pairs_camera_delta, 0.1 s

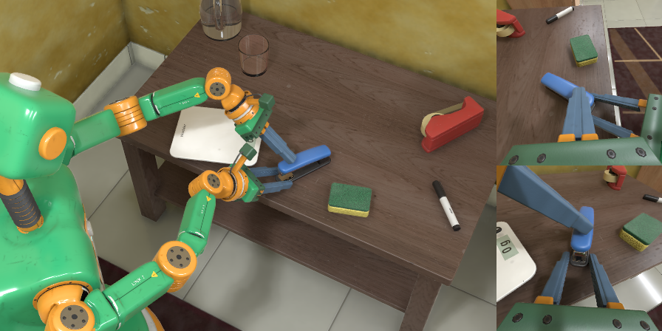R 71 27 1560, 68 -6 73, 58 65 -48, 34. L 89 -18 1523, 66 65 39, -41 74 -54, 0. Camera 1683, -3 -60 -80

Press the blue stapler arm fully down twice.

R: position x=+0 y=+0 z=+1 rotation rx=+0.1 ry=-0.2 rz=+0.1 grip=-10 | L: position x=+0 y=-3 z=-3 rotation rx=+0.1 ry=-0.2 rz=+0.1
